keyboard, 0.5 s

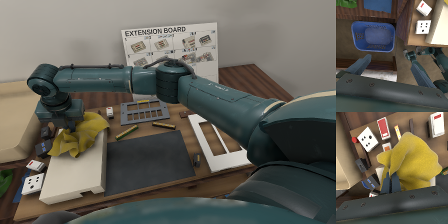R -324 430 342, -18 98 8, 96 16 23, 3. L -463 346 55, 1 100 0, 100 -1 6, 110. Base. Head -34 46. Camera 510, 0 72 70, 100 0 0

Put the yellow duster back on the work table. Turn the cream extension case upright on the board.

R> a17 f1 s17 x3
